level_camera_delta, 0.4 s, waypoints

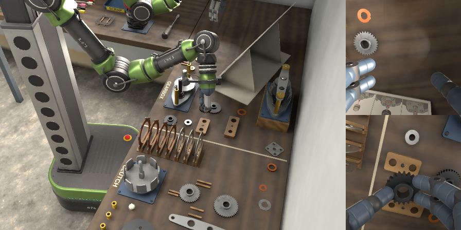R 109 915 924, 0 100 2, -5 -2 100, 22, tips 0 -20 143, 12 19 146, -12 20 146. L 200 885 1494, 0 100 0, 50 0 87, 67, tips 0 43 145, 12 -42 147, -12 -42 147. Base. Camera 1863, -1 72 69, 100 1 0

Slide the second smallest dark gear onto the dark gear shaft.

R449470593501444501485t500521491i500482493m500482493 L500500500500500500501t500501500i500500500m500500500 B500500500
